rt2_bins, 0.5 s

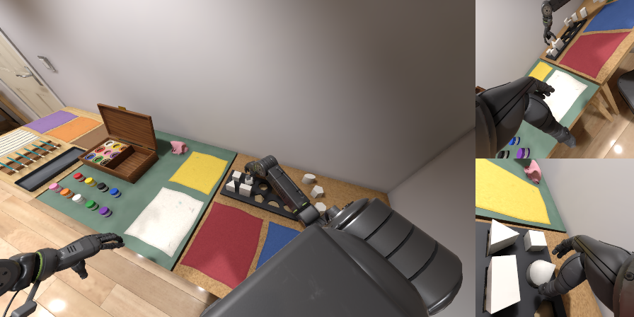R 496 -370 848, 0 0 -100, 98 -17 0, 61, tips 12 3 104, 20 76 105, 5 77 105, -8 34 56, -18 33 50. L 422 222 962, 0 0 -100, -34 94 0, 81, tips 13 10 103, 18 -89 104, 3 -90 105, -11 -90 102, -24 -88 86. Base. Camera 120 -44 1495, 58 -38 -72, -55 -84 0

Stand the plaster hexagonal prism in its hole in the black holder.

0 77 99 144 128 128 111 61 128 128 128 128 128 128 128 128 128 128 128 128 128 128 128 128 128 128 128 128 128 0 128 128 128 128 128 128 128 128 128 128 128 128 128 128 128 128 128 128
